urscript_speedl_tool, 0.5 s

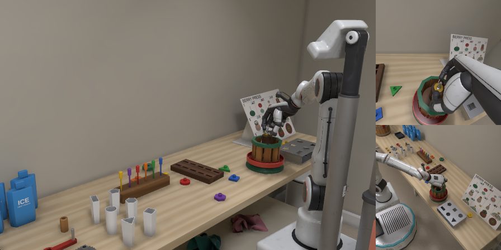R 385 559 1737, -36 93 -2, -18 -4 98, 26, tips 24 33 155, 24 99 156, 9 62 105, -14 57 94, -31 55 85. Base. Camera 734, 1 29 96, 100 -2 0

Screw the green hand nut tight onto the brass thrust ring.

speedl(in_tool([0.022, 0.003, -0.054, 0.00, 0.00, 0.00]), a=5)
rq_move(207)
set_thumb([0.000, 0.000, 0.000])
set_index([0.000, 0.000, 0.000])
set_middle([0.000, 0.000, 0.000])
set_ring([0.000, 0.000, 0.000])
set_little([0.000, 0.000, 0.000])
set_base([0.000, 0.000, 0.000])
